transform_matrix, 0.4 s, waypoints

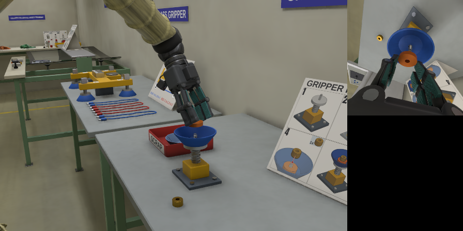R 786 -120 193, 28 -42 -86, 84 55 1, 42. Camera 585 -1043 458, 14 95 -27, 99 -15 -3
matrix: -0.469 0.837 0.281 0.786 0.727 0.547 -0.416 -0.120 -0.502 0.009 -0.865 0.193; gripper: 0.042

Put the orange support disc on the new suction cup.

matrix: -0.484 0.827 0.284 0.786 0.721 0.562 -0.405 -0.119 -0.495 0.009 -0.869 0.172; gripper: 0.037
